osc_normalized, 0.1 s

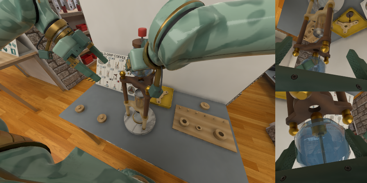R 434 130 1173, 59 49 -64, -63 77 0, 92. L 374 266 1166, 23 -54 -81, 91 40 -1, 110. Base. Head 22 46. Camera 151 30 1348, 64 26 -72, 37 -93 0

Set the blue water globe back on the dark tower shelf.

[0.006, 0.000, -0.034, 0.000, 0.000, 0.000, -0.42, 0.000, 0.000, 0.000, 0.000, 0.000, 0.000, -1.00, 0.000, 0.000, 0.000, 0.000, 0.000]
